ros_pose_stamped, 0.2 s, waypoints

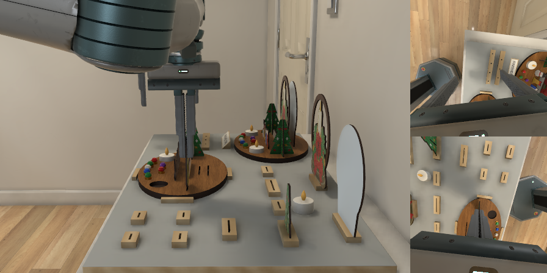R 551 -249 103, 0 0 -100, -91 42 0, 3. L 649 122 136, 0 0 -100, 98 -17 0, 128. Camera 247 -1041 343, 39 89 -24, 92 -40 -2
right_pose: {position: {x: 0.5511, y: -0.2495, z: 0.1029}, orientation: {x: -0.539, y: 0.842, z: -0.001, w: 0.001}}
right_gripper: {position: 0.0026}
left_pose: {position: {x: 0.6494, y: 0.1218, z: 0.1357}, orientation: {x: -0.766, y: -0.643, z: 0.000, w: 0.002}}
left_gripper: {position: 0.1277}

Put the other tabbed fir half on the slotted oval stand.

right_pose: {position: {x: 0.5485, y: -0.2480, z: 0.0959}, orientation: {x: -0.539, y: 0.842, z: -0.001, w: 0.001}}
right_gripper: {position: 0.0003}
left_pose: {position: {x: 0.6494, y: 0.1219, z: 0.1357}, orientation: {x: -0.766, y: -0.643, z: 0.000, w: 0.001}}
